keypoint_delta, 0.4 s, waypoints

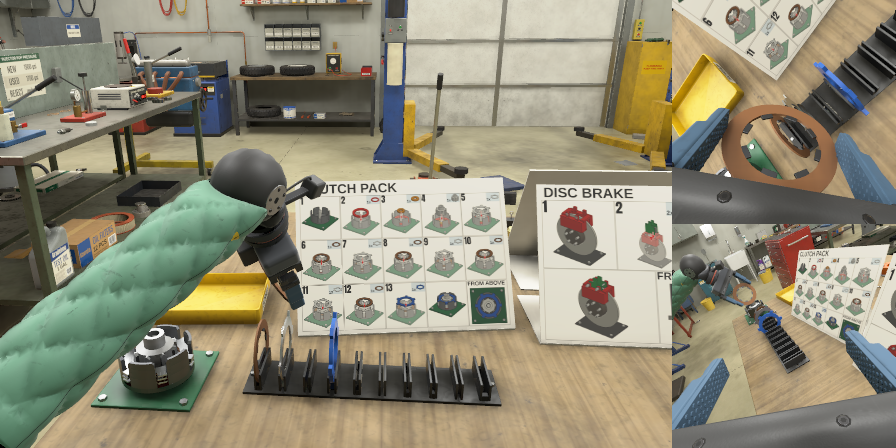R 545 237 652, -90 22 37, 41 14 90, 110. L -85 344 724, 9 81 58, 45 49 -75, 99. Base. Camera 1359, 0 35 94, 100 1 0

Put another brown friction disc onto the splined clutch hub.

R500500500 L371526499559442566504476509 B500500500
